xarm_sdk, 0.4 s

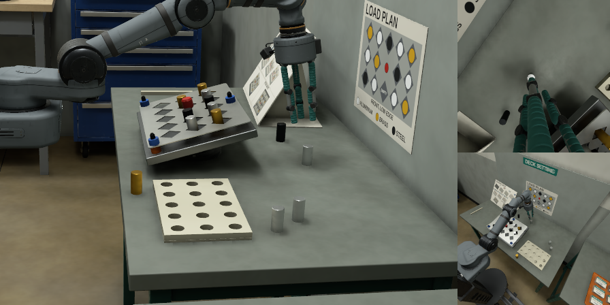R 749 -36 947, 16 -11 -98, -13 -99 9, 38. Base. Camera 224 -1792 1483, 18 93 -33, 98 -18 5
arm.set_servo_cartesian([749.3, -36.4, 947.0, 174.9, -10.1, -6.7])
arm.set_gripper_position(249)
base.move(0.0, 0.0, 0.0)

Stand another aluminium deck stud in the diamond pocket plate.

arm.set_servo_cartesian([756.1, -40.3, 921.1, 175.0, -11.0, -6.7])
